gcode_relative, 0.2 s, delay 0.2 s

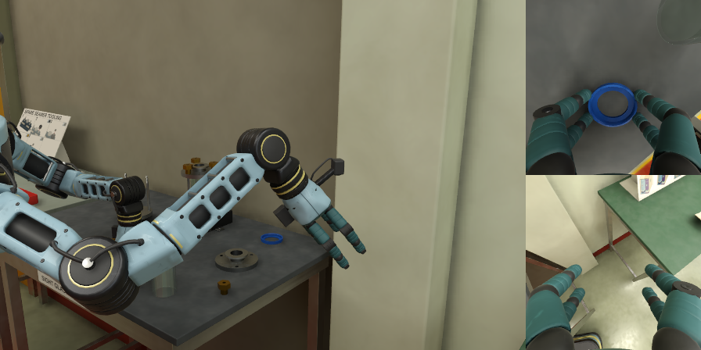R 634 -431 266, 60 -9 -79, -15 -99 0, 84, tips 19 -50 131, 19 50 131, -19 50 131, -19 -50 131. L 374 135 14, 0 0 -100, -54 -84 0, 55, tips 19 35 131, 19 -37 131, -19 -37 131, -19 35 131. Base. Camera 174 -1127 617, 40 88 -27, 91 -41 0

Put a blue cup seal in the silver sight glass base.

T1 G91 G1 X0.0 Y0.0 Z0.0 A0.0 B0.0 C0.0 S84.2
T2 G91 G1 X0.0 Y1.0 Z9.7 A0.0 B0.0 C0.0 S37.6
